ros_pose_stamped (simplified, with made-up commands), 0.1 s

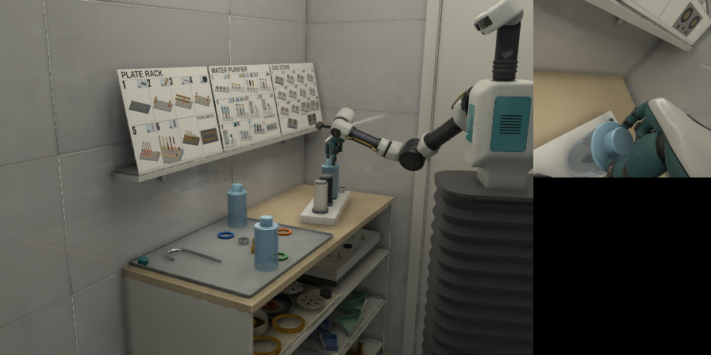R 515 -565 203, -1 -1 -100, 40 -92 0, 26, tips 17 19 124, 16 76 125, 6 45 62, -10 43 56, -22 41 51. Base. Camera 376 1602 654, 19 -95 -24, -98 -19 0
pose: {position: {x: 0.5149, y: -0.5649, z: 0.2030}, orientation: {x: 0.979, y: 0.205, z: -0.003, w: 0.002}}
gripper: {position: 0.0262}
thumb: {thumb_x: 0.0167, thumb_y: 0.0195, thumb_z: 0.1241}
index: {index_x: 0.0158, index_y: 0.0764, index_z: 0.1255}
middle: {middle_x: 0.0065, middle_y: 0.0450, middle_z: 0.0622}
ring: {ring_x: -0.0100, ring_y: 0.0432, ring_z: 0.0557}
little: {little_x: -0.0218, little_y: 0.0414, little_z: 0.0509}
base: {forward: 0.0000, left: 0.0000, turn_left: 0.000}

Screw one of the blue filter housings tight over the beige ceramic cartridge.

pose: {position: {x: 0.5145, y: -0.5644, z: 0.2039}, orientation: {x: 0.898, y: 0.439, z: 0.002, w: -0.002}}
gripper: {position: 0.0252}
thumb: {thumb_x: 0.0165, thumb_y: 0.0197, thumb_z: 0.1240}
index: {index_x: 0.0159, index_y: 0.0749, index_z: 0.1254}
middle: {middle_x: 0.0065, middle_y: 0.0450, middle_z: 0.0621}
ring: {ring_x: -0.0102, ring_y: 0.0434, ring_z: 0.0556}
little: {little_x: -0.0214, little_y: 0.0414, little_z: 0.0509}
